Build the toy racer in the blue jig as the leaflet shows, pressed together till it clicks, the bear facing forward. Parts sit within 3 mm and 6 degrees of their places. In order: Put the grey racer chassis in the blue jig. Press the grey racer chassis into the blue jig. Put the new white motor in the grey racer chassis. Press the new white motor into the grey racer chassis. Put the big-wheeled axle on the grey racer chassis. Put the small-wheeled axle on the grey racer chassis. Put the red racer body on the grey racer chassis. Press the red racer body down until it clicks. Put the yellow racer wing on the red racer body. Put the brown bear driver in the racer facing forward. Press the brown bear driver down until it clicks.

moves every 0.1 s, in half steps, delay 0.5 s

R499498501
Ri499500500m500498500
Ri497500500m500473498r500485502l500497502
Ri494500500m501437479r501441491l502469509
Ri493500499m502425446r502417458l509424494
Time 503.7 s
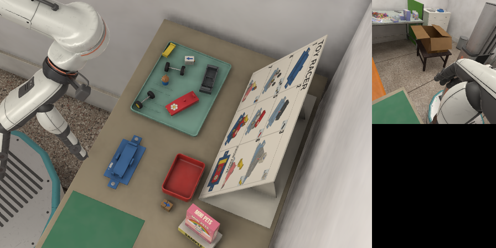C561 R437757370512592462402503478136t521485675i530648677m506649678r482650673l460647646e363675429

Rm503448440r503433425l510416454
Rm502480460r501473439l505452435
Rr501495473l502489451
Rm500499492r501500497l500500484
Ri500501500m500500494r501500495l501500494
R500512503500498500500t500506501i500496500
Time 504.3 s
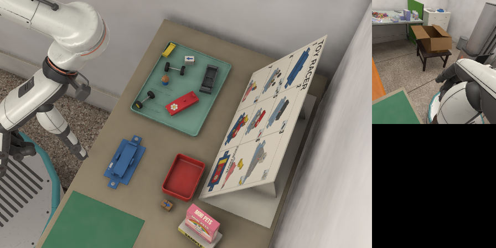C561 R437757370512592462402503478100t521484675i522644678m508566626r484561626l468566635e363675429

R503530506500496500500t500511501i500490500m500500498
R513544520500486506500t500514501i500488500
R527550540500472511500t500513500i500489500
R539548562500460514500t500512500i500488500
R549544575499450517500t500512500i500488500
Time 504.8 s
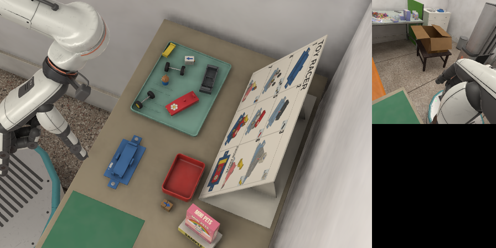C561 R437758371512592462403503478095t522486676i522642678m509562606r486557595l470555586e363675429

R554540581501446518500t500512500i500489500
R555536582501444518500t500511500i500489500
R555534585501442518500t500510500i500495500
R557532584501440518500t500503500i500496500
R557530584501442518500t500503500
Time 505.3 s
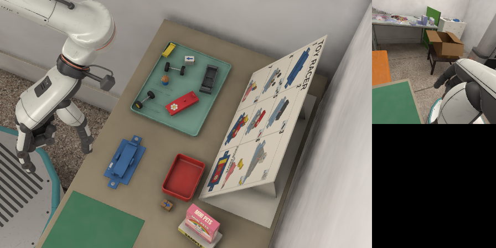C561 R446771383512593465414492450062t522508677i522621678m509562605r486557594l470555585e369677432

R557530584502442520500t500499500
R558528583502442520500t500512499i500487498m500500498r500500497l500500498
R560528584501440518500t499502500i499500500m501500500r500500499l500500499
R558526583501442518500m500500501
R557528584502442520500t500497500r500500501
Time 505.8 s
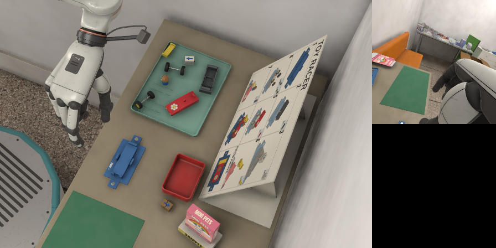C561 R461781406511595470454478414045t522520677i522611678m509562605r486557594l470555585e375679439

R560528584504440519500t500499500
R558526583502442517500
R558528583502442517500
R560528584504440519500
R560530584504440519500
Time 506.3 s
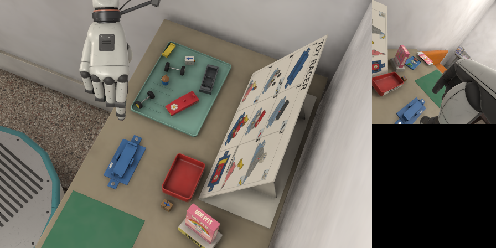C561 R477790430505597475511474404042t521523677i521610678m509562606r486557593l470555584e381683447

R558530583502442517500
R560534584502442517500
R558536583502442517500
R554542575502446517500
R547546565502454514500
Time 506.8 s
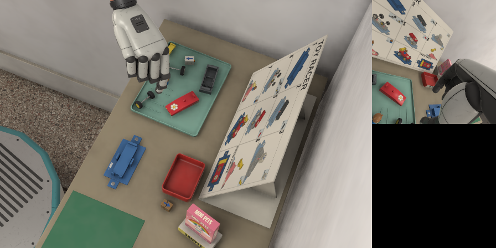C561 R492799453499597476564482425042t521523676i521610678m509562606r486557593l470555584e387688454

R534546545505468509500
R519544523506482503500
R508530506504492499500
R503512500
hold
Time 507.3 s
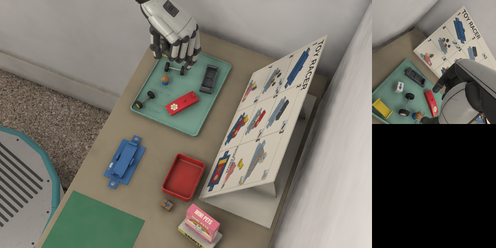C561 R506811475493596473594497466042t521523676i521610678m509562606r486557593l470555584e397697459

hold
hold
hold
hold
R497496497
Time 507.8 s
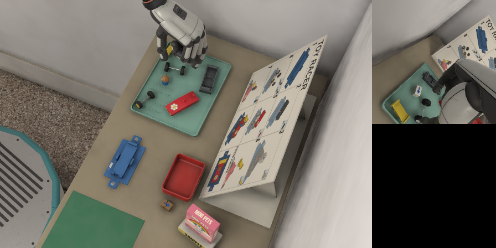C561 R509818479494597475597500474042t521523676i521610678m509562606r486557593l470555584e400700460

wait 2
R497498500
R487508498
R480518497499500501500
R485526495
R492528497
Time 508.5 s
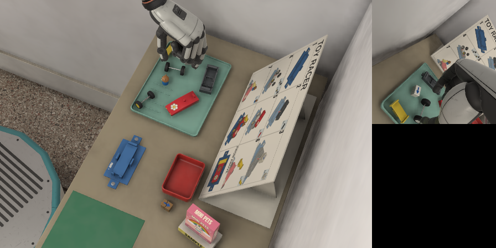C561 R509818478494597475597500474042t521523676i521610678m509562606r486557593l470555584e400700460

R496524498
R497514500
R499504499
hold
hold
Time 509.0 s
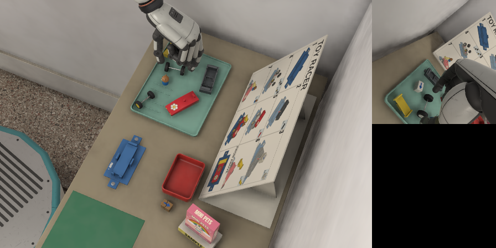C561 R506823478493596474597500474042t521523676i521610678m509562606r486557593l470555584e401701461

hold
Rt500507500i500494500
Rt500512500i500488500
Rt500504500i500497500m500500498r500500499
Rt500501500i500498500m500501500r500500501
Rt500501500i500495499m500500499r500500499
Rm500500498r500501498l501501498
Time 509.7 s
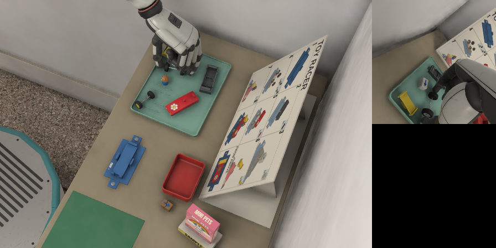C561 R506826477493596474597500474042t521523677i521610678m509562606r486557593l470555584e401702461

R497488500503498500500t500503499m500500496r500501497l501501497
R497470500i500497500r500501497
R499460499506492503500m500500498l500500498
R499464501510486510500m500500499r500500498
R500470500511480514500
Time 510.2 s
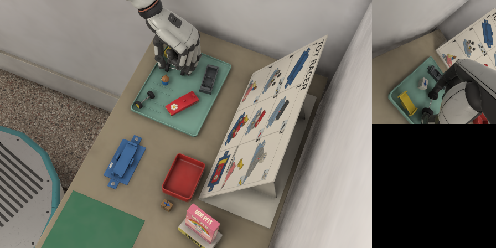C561 R506826477493596474597500474032t521529677i521603678m509562604r486557593l470555584e401702461

R500478500512474516500
R500484503514470515500
R500486503514470512500
R500490503514468506500
R499492501514468503500
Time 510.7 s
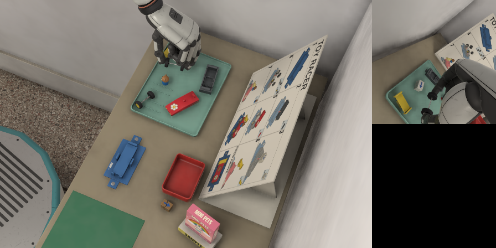C561 R506818478490597479598506482031t521530676i521602678m509562600r486558589l470556580e398697457

R497494503514468500500
R496496504514468498500
R494500503510468493500
R493502504507468490500
R494502505506468486500
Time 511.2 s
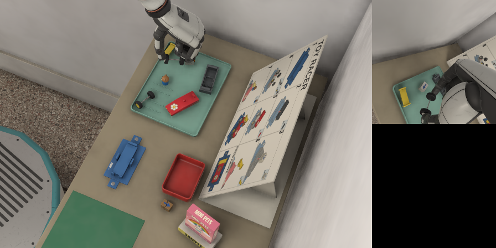C561 R506815479485598485598517513031t521530676i521602678m509562600r486557589l470556580e398695451

R494504505503468483500
R491506505499472484500
R491510505495474483500
R493514507491476481500
R493518507489478483500
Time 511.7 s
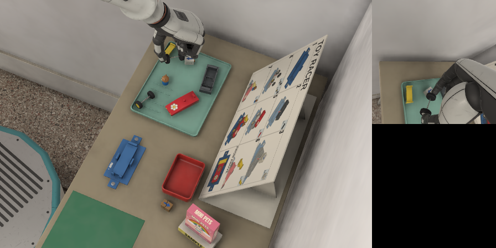C561 R506815481494599490590510543031t521530676i521602678m509562600r486557589l470556580e397693446

R493524507489484488500
R496534504490490495500
R497528503496494498500
R499514501
hold
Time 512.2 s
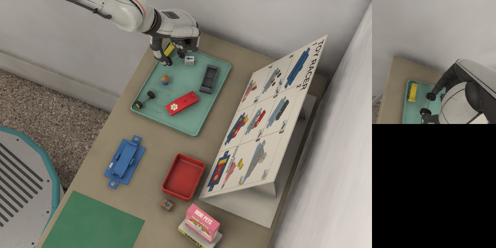C561 R505818483514598486576499565031t521530676i521602678m509562600r486557589l470556580e395692446

R499498499500500500500
hold
hold
hold
R497498500500498500500
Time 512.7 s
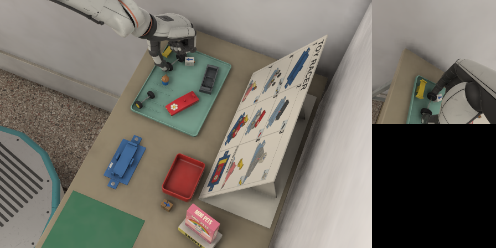C561 R505824484519597482571499570031t521530676i521601678m509562600r486557589l470556580e397694448

R497500503500496500500
hold
R497500500
hold
hold
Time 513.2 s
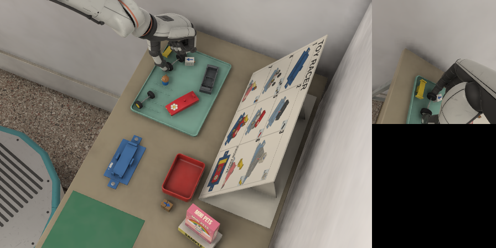C561 R505824484519597482571500571031t521530676i521602678m509562600r486557589l470556580e397694448

Rt500501500
Ri500499500
Rt500499500i500501500
Rt500499500i500502500
Rt500498500i500502500
Rt500497500i500503500
Rt500494500i500507500m500500501r500500501l500500501
Rm500500503r500500503l500500502
Rm500500504l500500502
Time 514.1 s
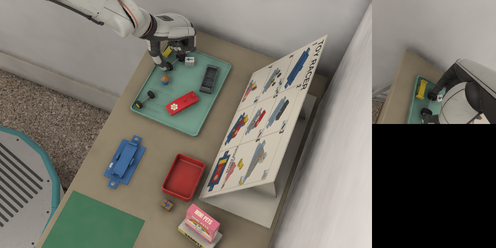C561 R505825484519597482570500572032t521529676i521602678m509562600r486557589l470556580e398694448

Rr500500503l500500502
Rm500500502l501500502
hold
Rm500500501r500500501l501499501
hold
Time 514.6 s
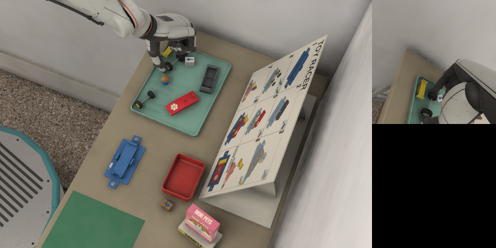C561 R505825484519597482570500572041t521523676i521610678m509562602r486557591l469556582e398694448

hold
R499478499500500497500t500505501i500494500
R500458497500500494500
R506440489502498496500t500505500i500494499
R513440479500496500500t500505500i500494500
R524448472497494503500t500505500i500495500
R528462468493494507500t501505499i501495499
R531474468488496508500t502520496i502481496m500500497r499500497l500501498
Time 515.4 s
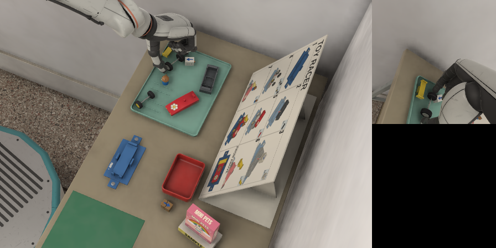C561 R505822484520596482570499572038t521525677i521607678m509562605r486557594l470555584e395692447

R532480470483500508500t500501500i499500500m500500501r499500500l500500501
R529488470478502509500i499506501m500500501r500500501l500500501
R531492471473504506500
R531496471469506505500
R531500474467508503500
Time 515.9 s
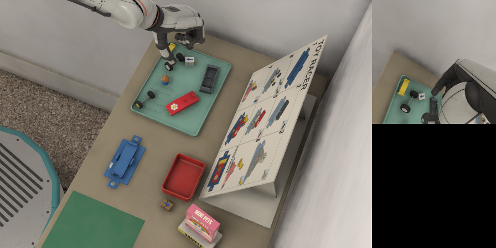C561 R511809477519596480566502575025t521534676i522598677m509562605r486557594l470555584e395691444

R531504474465512500500t500499500
R528510477463514496500
R525514480465512495500
R522522482468510492500
R517532486471508492500
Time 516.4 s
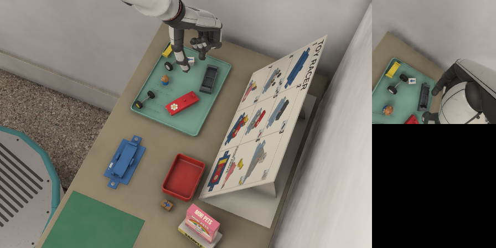C561 R520807468511590458568524569026t521534676i522600678m509562605r486557594l470556585e402698448

R510542493479506495500
R504542499489502500500
R500526500
hold
R496496501499498499500
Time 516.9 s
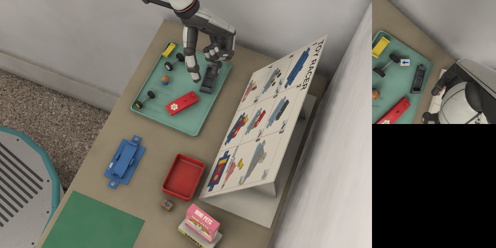C561 R527810460506573432577540550027t521533676i522600678m509562605r486557594l470556585e410709455

hold
R497498500
R499500499
R499508499
R497514500
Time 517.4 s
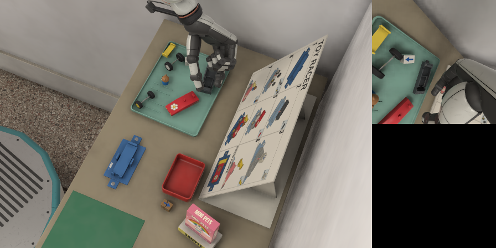C561 R528817459505568427578543545027t521533676i522600678m509562605r486557594l470556585e413714457

R497516500
R497516500
R497514500
R497510500
R491504503
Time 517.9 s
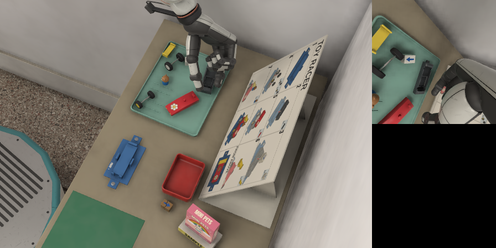C561 R528818459506567426578543545027t521533676i522600678m509562605r486557594l470556585e413715457

R483500505
R477496505
R476496506
R474496508
R474498508
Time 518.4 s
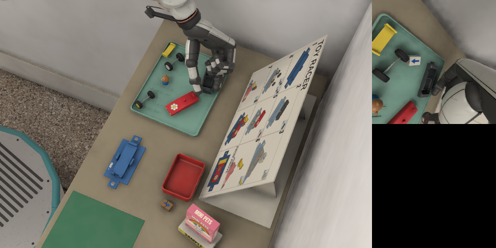C561 R528823459506567426578543545027t521533676i522600678m509562605r486557594l470556585e414716458

R479498504
R483498502
hold
R499494501
hold
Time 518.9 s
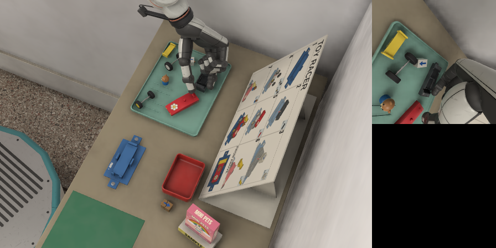C561 R522822461506567426578543545027t521533676i522600678m509562605r486557594l470556585e410711458

hold
R499496499
R499480499502498496500
R496464498503492494500
R493458501503480492500
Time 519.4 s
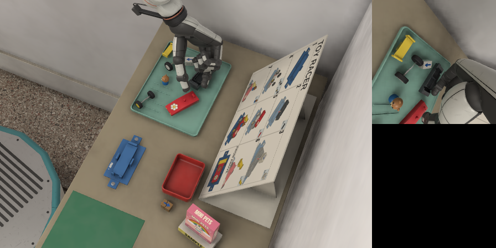C561 R520822462506567426578543545027t521533676i522600678m509562605r486557594l470556585e410710459

R491466503505470487500
R490476501509460486500
R492482500512452486500
R492486500517448486500
R492490500522450488500
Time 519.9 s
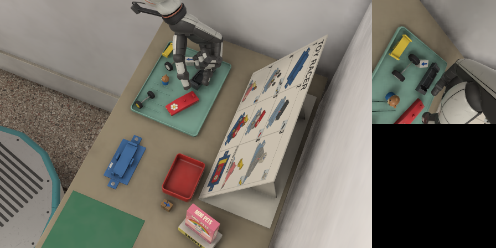C561 R520817462511568428577540550027t521533676i522600678m509562605r486557594l470556585e405704457

R492494497523450489500
R492500497524450491500
R492504497527448494500
R496506496527448497500
R499506493524448497500
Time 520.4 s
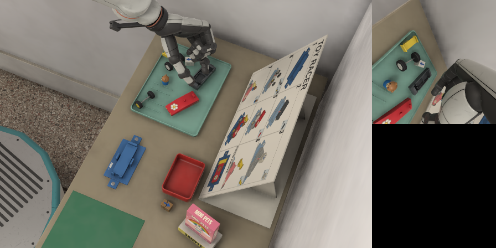C561 R520812464548571448554524581027t521533676i522600678m509562605r486557594l470556585e396692446

R502506493521448496500
R502508493519446496500
R503512494514444495500
R504512496510444493500
R507514496507446490500
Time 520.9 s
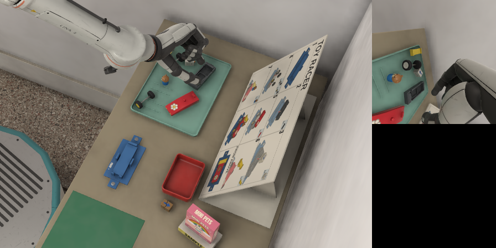C561 R520811466568573493510501599027t521533676i522600678m509562605r486557594l470556585e400694433

R506514497502446490500
R504516496498448489500
R504518499495454489500
R506522500493460490500
R504526502493472493500
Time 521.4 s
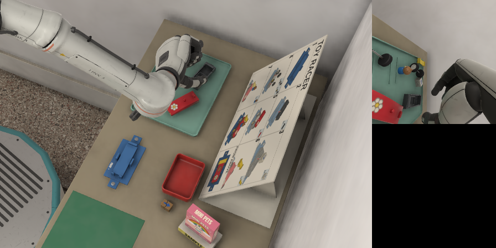C561 R521813467564568537459489591027t521533676i522600678m509562605r486557594l470556585e415712423

R501528501496482496500
R500516503
R500504500499498499500
hold
hold
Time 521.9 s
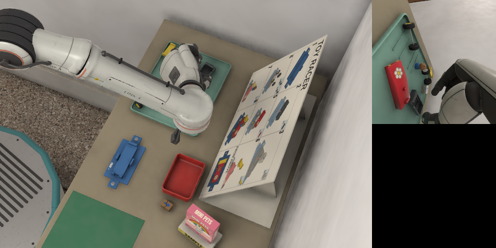C561 R521818468548564559424498565027t521533676i522600678m509562605r486557594l470556585e425733422

R497506500501502499500
R499512499
R499518499
R499518499
R497514500
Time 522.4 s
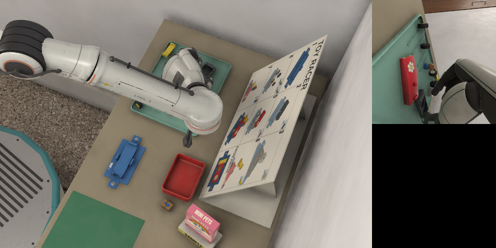C561 R522822468546565561420500560027t521533676i522600678m509562605r486557594l470556585e426736422

R497508500
hold
R497500500
hold
hold
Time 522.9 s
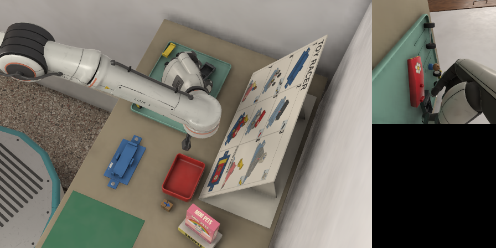C561 R522826468547564561420500561027t521533676i522600678m509562605r486557594l470556585e427739422

hold
hold
hold
R496496501
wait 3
Rt501505500i500496500
Rt501511500i500490500
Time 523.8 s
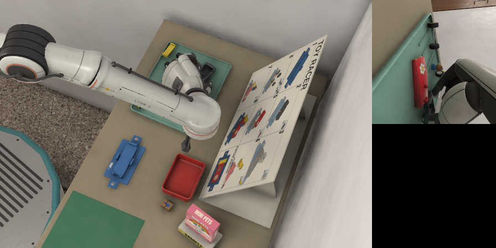C561 R522827468547564561421500561027t521533676i522600678m509562605r486557594l470556585e427739422

Rt500511500i500489500
Rt500501500i500498500
Rt500504498i500496498m500500497r500500497l500500498
Rt501509497i501491497m500499495r500500496l501500496
Rt501511497i501490497m500500495r500500496l501501496
Rt501511498m500500495r500500496l501501496
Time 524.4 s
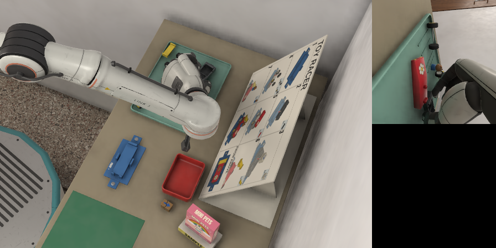C561 R521827468547564561421500561016t522540677i522594678m509562605r486557594l470556585e427739422

Rm500500495r500500496l501501496
Rm500500496r500501496
Rm500500496r500501496l500501497
R496488498500502500500m500500496r499501496l500501497
R493472496500506500500m500500496r499501496l500501497
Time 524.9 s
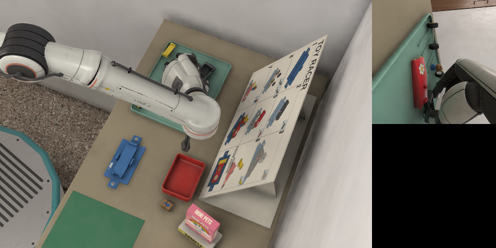C561 R521827468547564561421500561014t522542676i522592677m509562600r486557590l470556581e427739422

R489462491500516500500m500501496r499501497l500501497
R481464485500526500500
R471470481500534500500m500502498r500502498l500501499
R467476476500542500500
R465480475500546500500
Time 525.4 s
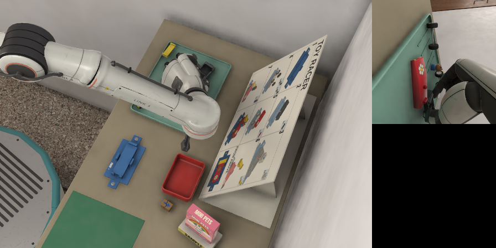C561 R521826468547564561421500562014t522542676i522592677m510562593r486558583l470558575e426735422

R463484472500552500500
R461484470500556500500
R459486470500560500500
R459490470500560500500
R461492470499560501500
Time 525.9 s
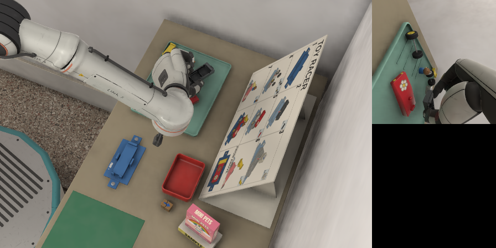C561 R516818462564564543444500583015t522542676i521592677m510564589r486560580l469559573e413710421

R464492471499558501500
R468494475500554500500
R472496476500548500500
R477494478499546499500
R481494480499542499500
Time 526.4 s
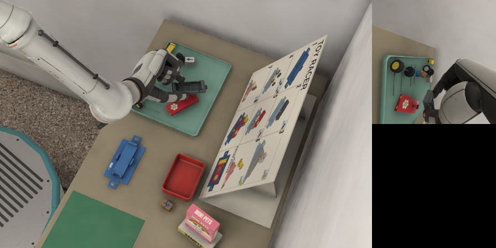C561 R507815451577564503497499600015t522542676i521592677m510564589r486560580l469559573e394690426

R482496481497540500500
R484496480497540500500
R485496481499538499500
R485496481499538499500
R486496483499538499500
